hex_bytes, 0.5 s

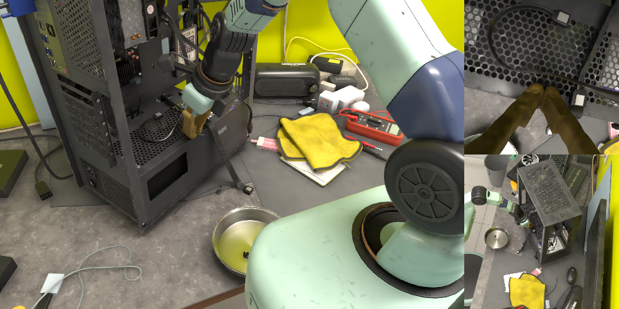R -62 398 537, -31 92 22, 57 0 82, 0. Camera 564, 2 65 76, 100 -3 0

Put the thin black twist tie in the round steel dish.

73C86378A80A7FD7E4D46
